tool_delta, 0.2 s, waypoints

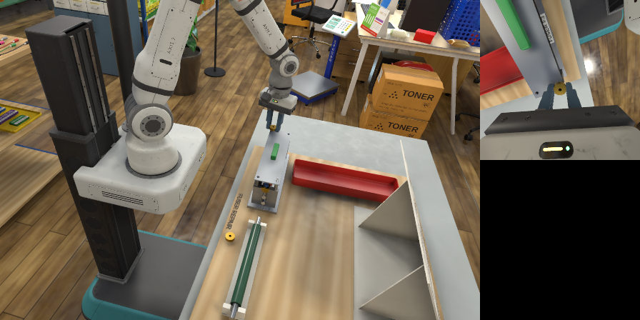R 156 590 917, 0 100 1, -88 0 48, 23. Base. Camera 733, 5 63 78, 100 -7 0

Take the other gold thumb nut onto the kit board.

R500500500501500393492 B501500500
